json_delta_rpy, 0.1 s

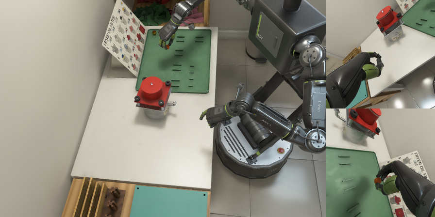R 425 -401 922, 3 -18 -98, 97 23 -1, 13, tips 15 34 124, 24 63 125, 6 60 125, -10 43 56, -22 42 51. L 439 172 944, -1 0 -100, -82 57 0, 0, tips 33 -78 95, 29 -109 122, 5 -40 64, -10 -38 58, -22 -37 55. Base. Camera 823 773 2087, -15 -55 -82, -92 38 -9

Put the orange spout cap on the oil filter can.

{"right": {"position": {"x": 7.5, "y": 25.0, "z": 3.8}, "rotation": {"roll": 0.1, "pitch": 0.1, "yaw": 3.3}, "grip": 0.00}}
